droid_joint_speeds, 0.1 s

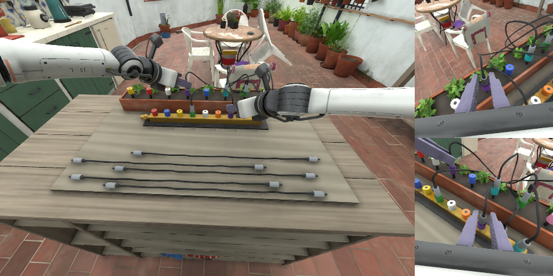R joints 100 42 -110 106 -139 40 69, 636 -96 98, 74 34 -57, 42 -91 0, 25. L joints 108 28 -121 76 -90 19 25, 736 87 136, 70 -43 -57, -53 -85 0, 24. Torso joints 323. Base. Head 0 46. Camera 152 0 433, 70 0 -72, 0 -100 0

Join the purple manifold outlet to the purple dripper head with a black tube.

[0.00, 0.00, 0.00, 0.01, 0.00, 0.00, 0.00, 0.80, -0.02, -0.02, 0.01, -0.03, 0.01, 0.00, -0.01, 0.80, -0.002, 0.000, 0.000, 0.00, 0.00, 0.00]
